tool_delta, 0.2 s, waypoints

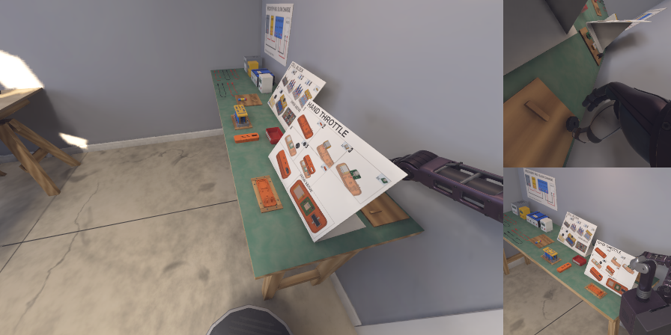R 457 464 409, 34 94 5, -15 0 99, 40, tips 13 13 105, 20 66 106, 5 65 105, -9 34 55, -18 33 50. Base. Camera 528, 0 70 72, 100 0 0

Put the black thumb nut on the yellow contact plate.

R496501521500500500501t500501500i500499500m500500500r500500500l500500499 B500500500
